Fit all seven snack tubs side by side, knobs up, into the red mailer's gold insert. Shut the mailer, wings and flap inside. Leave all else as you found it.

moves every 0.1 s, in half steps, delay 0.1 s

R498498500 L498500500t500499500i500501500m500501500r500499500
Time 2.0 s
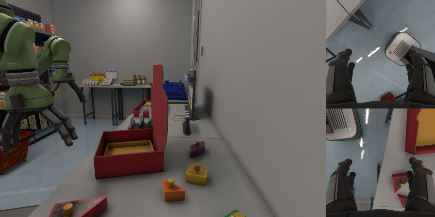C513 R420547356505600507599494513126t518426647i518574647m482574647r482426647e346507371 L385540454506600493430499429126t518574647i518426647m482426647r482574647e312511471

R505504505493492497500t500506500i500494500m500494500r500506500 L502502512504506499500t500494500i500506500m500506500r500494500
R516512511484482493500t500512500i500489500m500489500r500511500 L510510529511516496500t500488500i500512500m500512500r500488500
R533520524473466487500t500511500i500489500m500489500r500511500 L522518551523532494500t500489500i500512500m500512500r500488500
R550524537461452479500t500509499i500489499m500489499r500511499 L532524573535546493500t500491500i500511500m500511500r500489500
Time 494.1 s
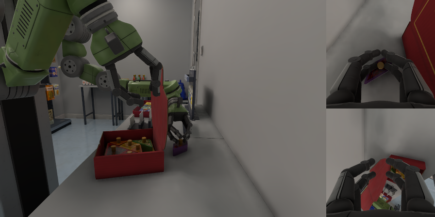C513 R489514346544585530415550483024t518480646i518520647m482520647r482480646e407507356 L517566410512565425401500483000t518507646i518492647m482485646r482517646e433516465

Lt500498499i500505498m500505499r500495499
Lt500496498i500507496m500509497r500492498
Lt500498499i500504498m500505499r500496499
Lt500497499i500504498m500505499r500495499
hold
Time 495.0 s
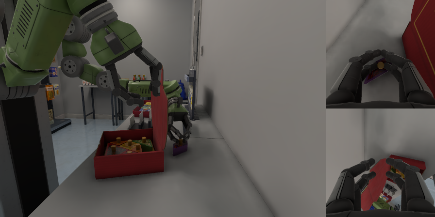C513 R489514346544585530415550483024t518480646i518520647m482520647r482480646e407507356 L517566410512565425401500483000t518507646i518494646m482486646r482515647e433516465

L570474492500498500500
L590488490500492500500
L590502492502482500500
L569516496502478500500
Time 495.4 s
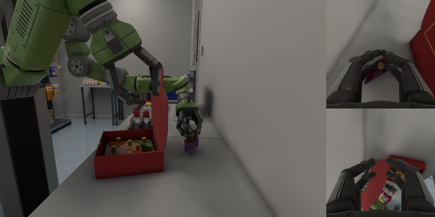C513 R489514346544585530415550483024t518480646i518520647m482520647r482480646e407507356 L527561409513565425402500482000t518507646i518494646m482486646r482515647e445510463

L538524498500480498500
L515524501500486498500
L502512502
Lt500498498
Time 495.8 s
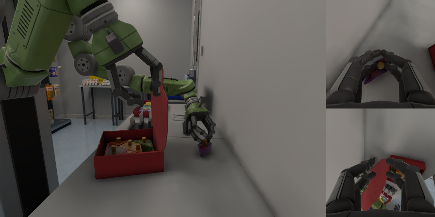C513 R489514346544585530415550483024t518480646i518520647m482520647r482480646e407507356 L540566408523565428405499469000t518506646i518494646m482486646r482515647e450509462

hold
hold
Lt500498499
hold
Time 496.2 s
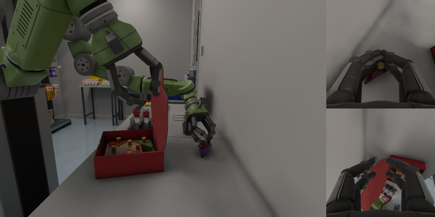C513 R489514346544585530415550483024t518480646i518520647m482520647r482480646e407507356 L541566408524565428405500468000t518507646i518494646m482486646r482515647e450509462

Lt500499500i500502499m500504499r500496499
Lt500505500i500495500m500500499r500500499
Lt500511501i500488501m500495500r500503500
Lt500512501i500487501m500494500r500504500
Lm500494500r500504500
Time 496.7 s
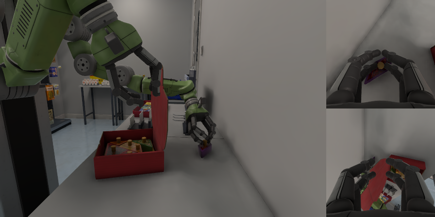C513 R489514346544585530415550483024t518480646i518520647m482520647r482480646e407507356 L541566408524565428405500468005t518512646i518490646m482485646r482516646e450509462

Lm500497500
Lr500501500
hold
L498488500
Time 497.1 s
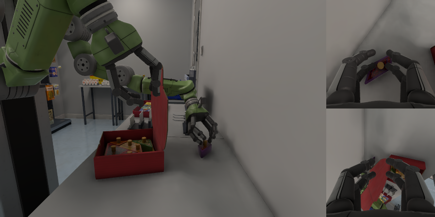C513 R489514346544585530415550483024t518480646i518520647m482520647r482480646e407507356 L541566408524565428405500468024t518520647i518481647m482480646r482520647e450509462

L498470500
L498452498498506498500
L495444495491514498500
L498456490493518497500
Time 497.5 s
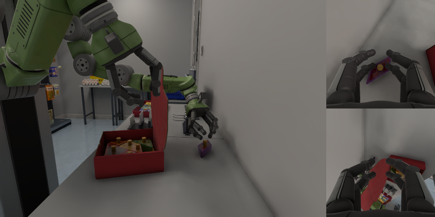C513 R489514346544585530415550483024t518480646i518520647m482520647r482480646e407507356 L540559408522564427404500471024t518520647i518480647m482480646r482520647e450508462

L497488484502518500500
L498512490506514501500
L498520511506510501500
L498516521
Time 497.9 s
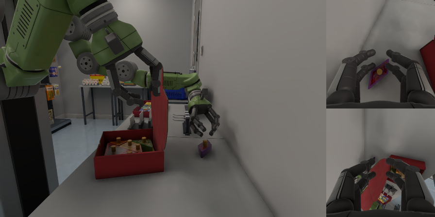C513 R490514346544585530415550483024t518480646i518520647m482520647r482480646e407507356 L540558406514565425402500482024t518520647i518480647m482480646r482520647e455504461

L499506515
hold
hold
hold
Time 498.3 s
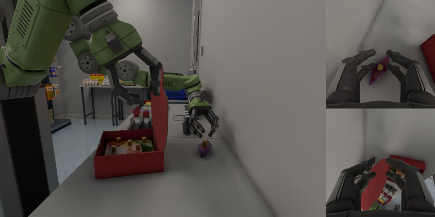C513 R489514346544585530415550483024t518480646i518520647m482520647r482480646e407507356 L540560408513565425401500483024t518520647i518480647m482480646r482520647e456504462

L498512498
L498526498
L496532501
L496528501
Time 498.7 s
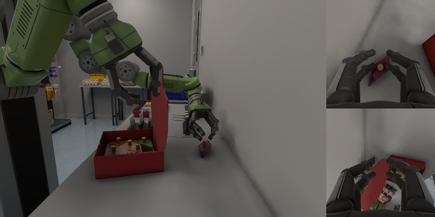C513 R489514346544585530415550483024t518480646i518520647m482520647r482480646e407507356 L540563408513565425401500483024t518520647i518480647m482480646r482520647e457504462

L498516502
hold
L498498500
hold
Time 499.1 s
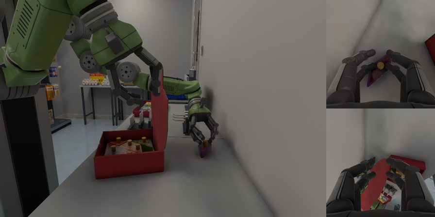C513 R489514346544585530415550483024t518480646i518520647m482520647r482480646e407507356 L540566408513565425401500483024t518520647i518480647m482480646r482520647e458505462

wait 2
Lt500494500i500506500m500504501r500495500
hold
Lt500494500i500506500m500505500r500495500
Lt500494500i500506500m500506500r500495500
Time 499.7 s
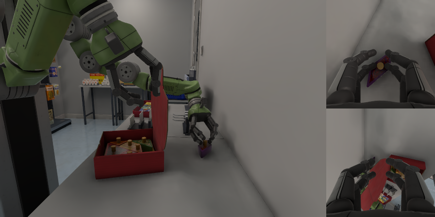C513 R489514346544585530415550483024t518480646i518520647m482520647r482480646e407507356 L540566408513565426401500483016t518516647i518484647m482482647r482517647e457505462

Lt500494500i500506500m500506500r500495500
Lt500494500i500506500m500501500r500499500
Lt500494499i500506499m500500499r500500499
Lt500498499i500503498m500506498r500495498
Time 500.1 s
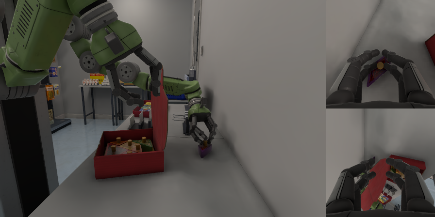C513 R489514346544585530415550483024t518480646i518520647m482520647r482480646e407507356 L540566408513565426401500483003t518509647i518490647m482485648r482515647e457505462

L494490501t500496497i500507496m500512496r500490496
L486474503i500507496m500512496r500489496
L464466505t500496498m500511496
L430470508500502500500t500499500i500503499m500507498r500493498
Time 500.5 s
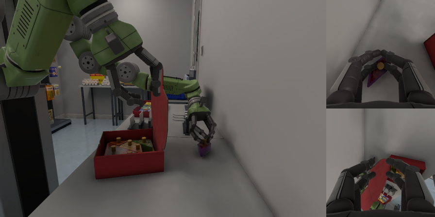C513 R490514346544585530415550483024t518480646i518520647m482520647r482480646e407507356 L539564408513565426401501483000t518506645i518494645m482487647r482514647e456506462

L408486508
L402502507
L420518506e428534506
L450530504e460526504
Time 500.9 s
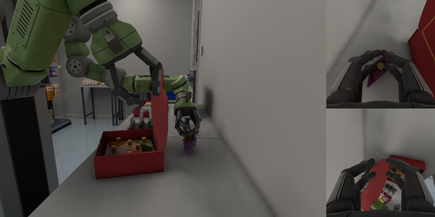C513 R489514346544585530415550483024t518480646i518520647m482520647r482480646e407507356 L525561410513566426401501483000t518507646i518494646m482487647r482514647e438512464

L478528502e486516503
Le500506500
hold
hold
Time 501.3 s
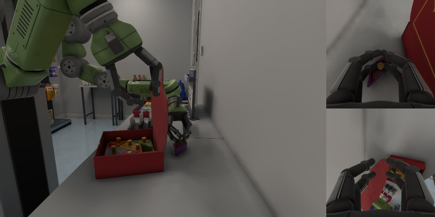C513 R490514346544585530415550483024t518480646i518520647m482520647r482480646e407507356 L516566410513566426401501484000t518507646i518494646m482487647r482514647e432516464

L496498501
hold
L498500500
hold
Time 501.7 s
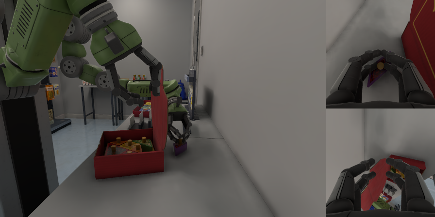C513 R489514346544585530415550483024t518480646i518520647m482520647r482480646e407507356 L516566410513565425401500484000t518507646i518494646m482487647r482514647e432516464

Lt500502500i500499500m500504498r500496499
Lt500508500i500492501m500498499r500502499
Lt500512501i500487501m500494500r500505500
Lt500511501i500488501m500493500r500505500
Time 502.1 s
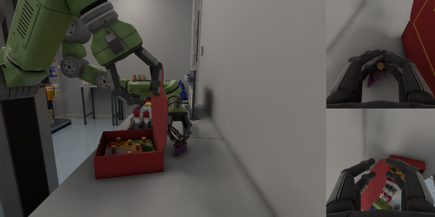C513 R490514346544585530415550483024t518480646i518520647m482520647r482480646e407507356 L516566410512566425401500484002t518509646i518492646m482486647r482515647e432516464

Lt500506500m500494500r500505500
Lm500497500r500502500
Lm500499500
L498496500
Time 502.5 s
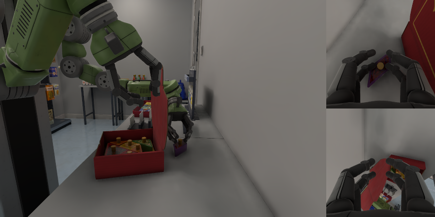C513 R489514346544585530415550483024t518480646i518520647m482520647r482480646e407507356 L516566410512565425401500484023t518520646i518480647m482479647r482520647e432516464

L498480500m500501500
L500462502
L506454501
L508460500
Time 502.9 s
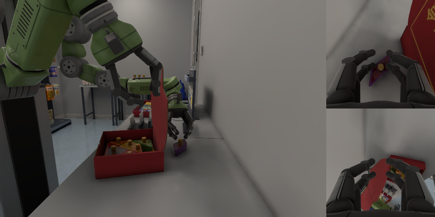C513 R489514346544585530415550483024t518480646i518520647m482520647r482480646e407507356 L517561410513566426401501484024t518520646i518480647m482480647r482520647e432515465

L500484500500500502500
L490508502
L490512502
hold
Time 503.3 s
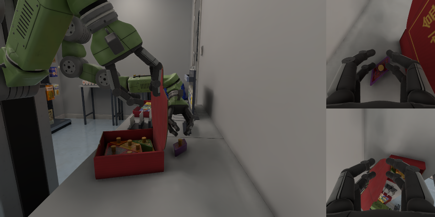C513 R489514346544585530415550483024t518480646i518520647m482520647r482480646e407507356 L517559410512566426401500484024t518520646i518480647m482480647r482520647e432514464

hold
L496512501e502494500
L496528501
L496534501
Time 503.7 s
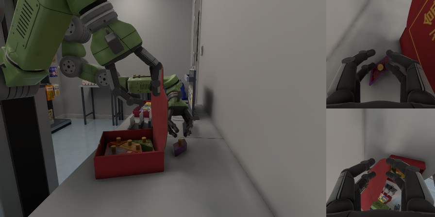C513 R489514346544585530415550483024t518480646i518520647m482520647r482480646e407507356 L516561410512566426401500484024t518520646i518480647m482480647r482520647e432513465

L498528500
L498516500
hold
hold
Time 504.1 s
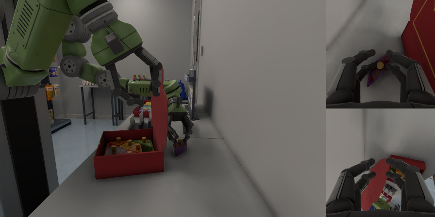C513 R489514346544585530415550483024t518480646i518520647m482520647r482480646e407507356 L516566410512566426401499484024t518520646i518480647m482480647r482520647e432515464

hold
Lt500496500i500506500m500506500r500495500
hold
Lt500496500m500506500r500495500
Lt500496501i500506500m500506500r500495500
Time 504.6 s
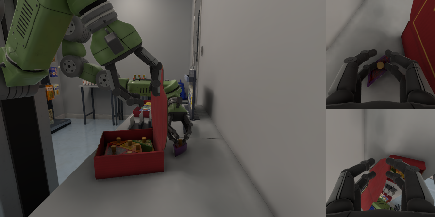C513 R489514346544585530415550483024t518480646i518520647m482520647r482480646e407507356 L516567410512566426401500484016t518516646i518485647m482485647r482516647e432515464

Lt500496501i500506500m500506500r500494500
Lt500495500i500506499m500501499r500499499
Lt500494500i500506500r500500499
Lt500494500i500506500
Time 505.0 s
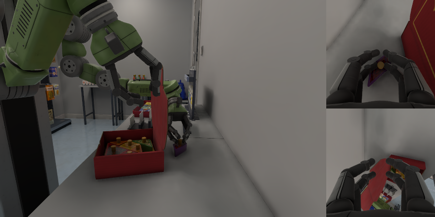C513 R489514346544585530415550483024t518480646i518520647m482520647r482480646e407507356 L516566410512566426401500484006t518512647i518490647m482486648r482515648e432515464

Lt500494500
Lt500498499i500503499m500504499r500496499
L502488502t500496497i500507496m500509497r500491497
L510474500t500498498i500504497m500506498r500494498
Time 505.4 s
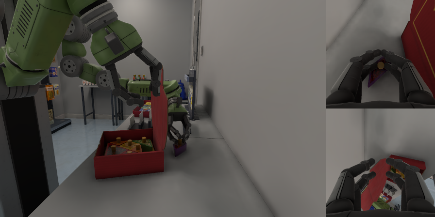C513 R489514346544585530415550483024t518480646i518520647m482520647r482480646e407507356 L516567410512566426401500484000t518507647i518494647m482486647r482516647e432515464

L532466498
L564470495m500505498
L588484493500502500500
L596504493500504500500
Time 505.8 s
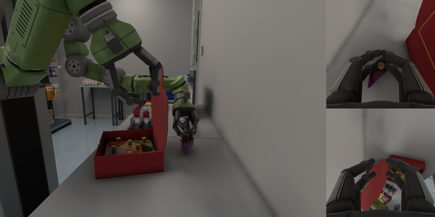C513 R489514346544585530415550483024t518480646i518520647m482520647r482480646e407507356 L526561409512566425401499484000t518507646i518494646m482487646r482515647e440511464

L578520494
L544526497502500498500
L514524499
L500512500
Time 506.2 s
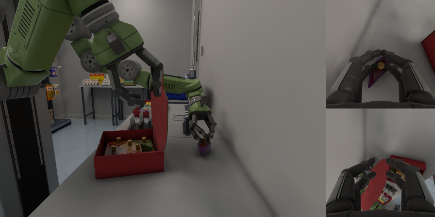C513 R490514346544585530415550483024t518480646i518520647m482520647r482480646e407507356 L540565408510566425401499486000t518507646i518494646m482487646r482515647e459503462

hold
hold
hold
Lt500499499i500502499m500504499
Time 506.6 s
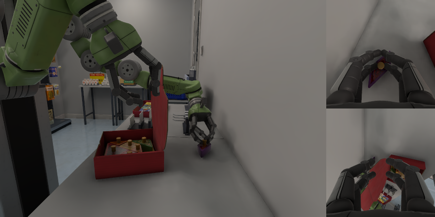C513 R489514346544585530415550483024t518480646i518520647m482520647r482480646e407507356 L540566408511566425401500486000t518507646i518494646m482487646r482515647e459503462

Lt500505500i500496500m500499499r500499499
Lt500511500i500488500m500495500r500504500
Lt500512500i500486500m500493500r500505500
Lm500494500r500505500
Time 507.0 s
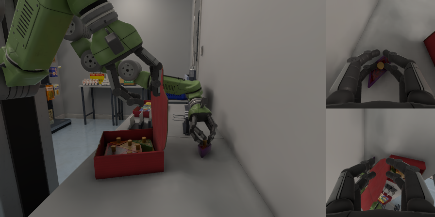C513 R489514346544585530415550483024t518480646i518520647m482520647r482480646e407507356 L540566408511566426401500486010t518514646i518488646m482484646r482516646e459503462

hold
Lm500499500r500501500
hold
L498488500
L498468500
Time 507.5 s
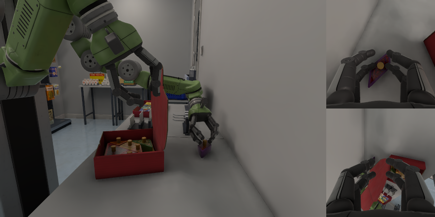C513 R489514346544585530415550483024t518480646i518520647m482520647r482480646e407507356 L540566408511566426401500486025t518520646i518480646m482480646r482520646e459503462

L500456498
L500454492
L501470494
L497496505500496500500
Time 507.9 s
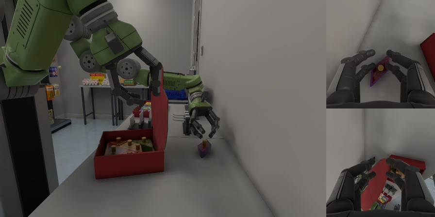C513 R489514346544585530415550483024t518480646i518520647m482520647r482480646e407507356 L540559407511566426401500486025t518520646i518480646m482480646r482520646e458501462

L494512509
L495508507
hold
hold
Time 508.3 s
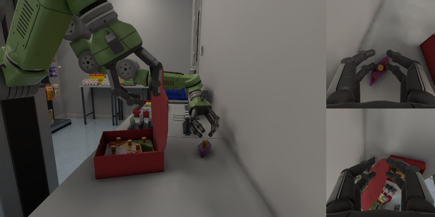C513 R489514346544585530415550483024t518480646i518520647m482520647r482480646e407507356 L540559408512566426401500484025t518520646i518480646m482480646r482520646e457502462

hold
L496514501
L494528499
L496532501
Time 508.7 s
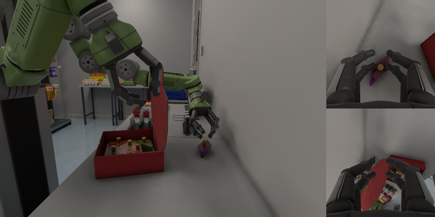C513 R489514346544585530415550483024t518480646i518520647m482520647r482480646e407507356 L540562408512566426401500484025t518520646i518480646m482480646r482520646e457502462

L498526500
L498516500
L496506501
hold
